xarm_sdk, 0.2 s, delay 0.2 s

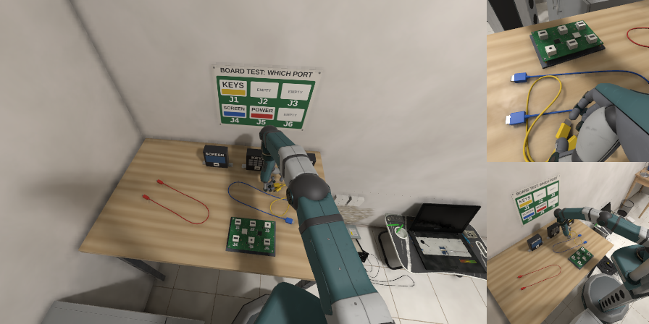R 474 393 39, 28 -56 -78, -86 22 -47, 20, tips 17 23 106, 17 73 108, 7 43 74. Base. Head 38 51. Camera 0 220 783, 50 39 -77, 61 -79 0
arm.set_servo_cartesian([473.7, 392.6, 39.0, -149.0, -24.8, -118.7])
arm.set_gripper_position(176)
arm.move_thumb(17.2, 23.2, 106.5)
arm.move_index(16.6, 72.9, 107.6)
arm.move_middle(6.6, 43.2, 73.9)
base.move(0.0, 0.0, 0.0)
head.move(37.9, 50.6)

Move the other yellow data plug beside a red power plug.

arm.set_servo_cartesian([474.4, 392.7, 38.9, -148.3, -24.0, -120.3])
arm.set_gripper_position(178)
arm.move_thumb(17.2, 22.2, 106.5)
arm.move_index(17.0, 71.8, 108.0)
arm.move_middle(6.6, 43.1, 74.4)
base.move(0.1, 0.0, 0.0)
